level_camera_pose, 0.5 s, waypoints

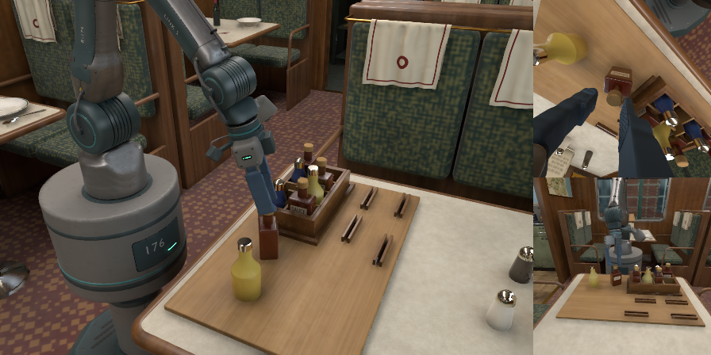R -3 474 745, 27 96 -2, 5 1 100, 39. Base. Camera 619, -1 50 87, 100 1 0
R499619436527596498505501600039 B500500500

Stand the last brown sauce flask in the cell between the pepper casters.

R499624436528596498505501600039
